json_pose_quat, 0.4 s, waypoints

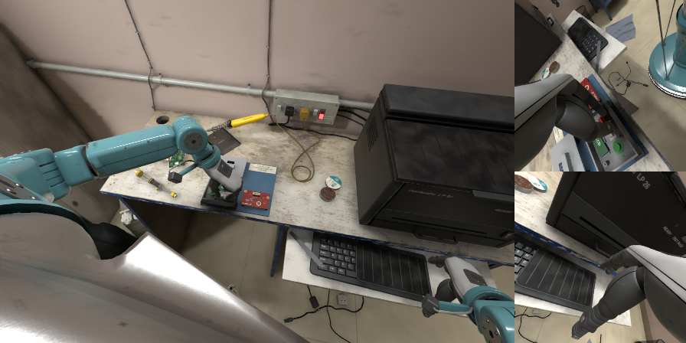R 412 -232 68, 0 0 -100, 100 0 0, 96, tips 15 -12 123, 21 106 124, 4 106 125. L 364 298 51, -8 22 -97, -33 91 24, 6, tips 15 -32 124, 15 -62 126, 6 -43 74. Base. Head 31 53. Camera 123 38 626, 51 31 -80, 52 -85 0
{"right": {"position": [0.412, -0.232, 0.068], "rotation": [0.000, 0.707, 0.707, 0.000], "gripper": 0.096, "thumb": [0.015, -0.012, 0.123], "index": [0.021, 0.106, 0.124], "middle": [0.004, 0.106, 0.125]}, "left": {"position": [0.364, 0.298, 0.051], "rotation": [0.022, 0.172, -0.978, -0.118], "gripper": 0.006, "thumb": [0.015, -0.032, 0.124], "index": [0.015, -0.062, 0.126], "middle": [0.006, -0.043, 0.074]}, "base": [0.000, 0.000, 0.000], "head": [0.548, 0.933]}

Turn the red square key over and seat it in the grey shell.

{"left": {"position": [0.364, 0.299, 0.047], "gripper": 0.007, "thumb": [0.015, -0.031, 0.124], "index": [0.016, -0.063, 0.126]}}
